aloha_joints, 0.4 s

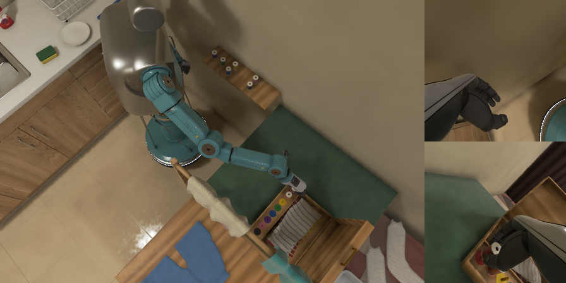R joints 40 45 -1 46 19 -51 27, 520 -685 870, 4 -6 -100, 64 -76 7, 20, tips 15 27 125, 21 62 126, 4 62 125. L joints 2 34 -66 65 -11 -39 118, 163 293 513, -26 -21 -94, -72 -60 34, 30, tips 15 -24 124, 21 -69 125, 4 -69 125. Torso joints 345. Base. Camera 161 -876 2226, 4 35 -94, 97 -25 -6
[0.031, 0.588, -1.159, 1.133, -0.192, -0.680, 2.065, 0.31, 0.015, -0.024, 0.124, 0.021, -0.069, 0.125, 0.004, -0.069, 0.125, 0.690, 0.790, -0.022, 0.798, 0.337, -0.893, 0.473, 0.21, 0.015, 0.027, 0.125, 0.021, 0.062, 0.126, 0.004, 0.062, 0.125, 0.345, 0.000, 0.000, 0.000]

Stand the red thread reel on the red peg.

[0.031, 0.588, -1.159, 1.133, -0.192, -0.680, 2.065, 0.31, 0.015, -0.024, 0.124, 0.021, -0.069, 0.125, 0.004, -0.069, 0.125, 0.696, 0.782, -0.025, 0.773, 0.333, -0.873, 0.470, 0.05, 0.015, 0.037, 0.123, 0.020, 0.055, 0.124, 0.004, 0.059, 0.124, 0.345, 0.000, 0.000, 0.000]
